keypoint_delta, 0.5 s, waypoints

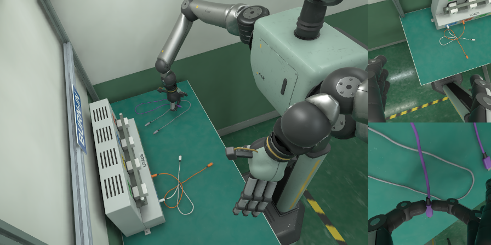R -140 1051 1004, 8 99 10, 34 -12 93, 5, tips 0 -13 128, 23 90 139, 0 9 130, -23 89 139. L 87 564 283, -36 93 6, 3 -5 100, 126, tips 0 76 145, 23 -74 147, 0 -74 147, -23 -74 147. Base. Camera 1110, -7 76 64, 100 10 0

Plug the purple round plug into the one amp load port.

R462502437529497498543495474t500516490i500495504m500475481r500490505 L499500499 B500500500
